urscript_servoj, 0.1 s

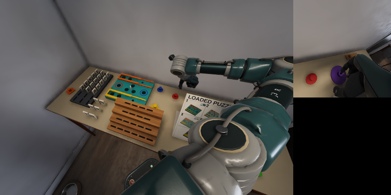R joints 61 93 -79 119 55 -100 134, 337 -492 195, 1 0 -100, -26 -96 0, 26, tips 15 17 125, 15 73 126, 6 44 75, -10 40 66, -21 39 60. Torso joints 761. Base. Head -34 54. Camera 112 -47 692, 48 -33 -82, -57 -82 0
servoj([1.0642, 1.6183, -1.3733, 2.0749, 0.9637, -1.7367, 2.3464])
rq_move(185)
set_thumb([0.015, 0.017, 0.125])
set_index([0.015, 0.073, 0.126])
set_middle([0.006, 0.044, 0.075])
set_ring([-0.010, 0.040, 0.066])
set_little([-0.021, 0.039, 0.060])
set_torso([0.761])
set_base([0.000, 0.000, 0.0000])
set_head([-0.6021, 0.9505])

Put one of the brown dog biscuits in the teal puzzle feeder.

servoj([1.0880, 1.7088, -1.4393, 2.0556, 1.0176, -1.7108, 2.4211])
rq_move(206)
set_thumb([0.015, 0.019, 0.125])
set_index([0.015, 0.072, 0.126])
set_middle([0.006, 0.043, 0.075])
set_ring([-0.010, 0.040, 0.067])
set_little([-0.021, 0.040, 0.060])
set_torso([0.760])
set_head([-0.6004, 0.9506])
